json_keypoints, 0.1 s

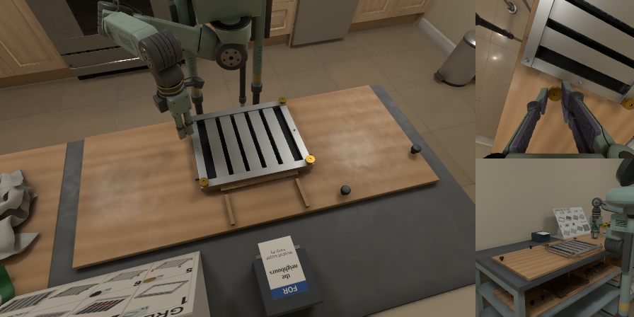R 510 -208 971, 1 0 -100, 92 39 1, 23. Base. Camera 1026 -164 1556, -54 12 -84, 24 97 -1
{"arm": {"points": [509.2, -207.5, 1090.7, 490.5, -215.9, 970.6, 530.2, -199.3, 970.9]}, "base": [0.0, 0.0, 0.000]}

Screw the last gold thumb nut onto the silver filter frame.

{"arm": {"points": [474.0, -192.8, 1090.8, 461.8, -205.0, 970.7, 485.8, -179.5, 970.8]}, "base": [-0.1, 0.0, 0.000]}
